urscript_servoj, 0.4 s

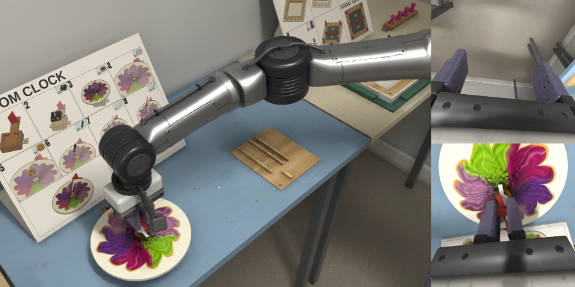R joints 79 49 -85 45 87 -82 -94, 624 -551 101, 0 0 -100, 100 0 0, 14. L joints 92 12 -82 101 94 -98 89, 447 -40 263, 0 0 -100, 0 -100 0, 94. Torso joints 364. Base. Camera 880 -57 798, -50 -54 -68, -74 68 1
servoj([1.3708, 0.8562, -1.4852, 0.7884, 1.5214, -1.4302, -1.6416]) # right
rq_move(218) # right
servoj([1.6064, 0.2100, -1.4295, 1.7631, 1.6338, -1.7096, 1.5600]) # left
rq_move(0) # left
set_torso([0.364])
set_base([0.000, 0.000, 0.0000])

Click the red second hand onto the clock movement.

servoj([1.3565, 0.8416, -1.5201, 0.7576, 1.5492, -1.3904, -1.6561]) # right
rq_move(255) # right
servoj([1.6048, 0.2101, -1.4305, 1.7639, 1.6324, -1.7084, 1.5606]) # left
set_torso([0.365])
